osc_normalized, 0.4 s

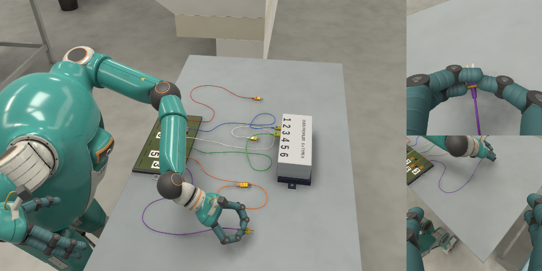R 186 -404 268, 63 43 -64, 54 -84 -3, 126, tips 0 -75 146, 12 74 147, -12 74 147. L 569 -254 42, 79 -17 -59, -39 -88 -26, 2, tips 0 11 130, 12 1 127, -12 -15 132. Base. Camera 508 -937 923, -4 78 -63, 100 1 -5

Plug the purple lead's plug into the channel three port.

[0.000, 0.000, 0.000, 0.000, 0.000, 0.000, -1.00, 0.000, 0.000, 0.000, 0.000, 0.000, 0.000, 0.000, 0.000, 0.000, -0.001, 0.001, 0.026, 0.000, 0.000, 0.000, 1.00, 0.000, 0.000, 0.000, 0.000, 0.000, 0.000, 0.000, 0.000, 0.000, 0.000, 0.000, 0.000]
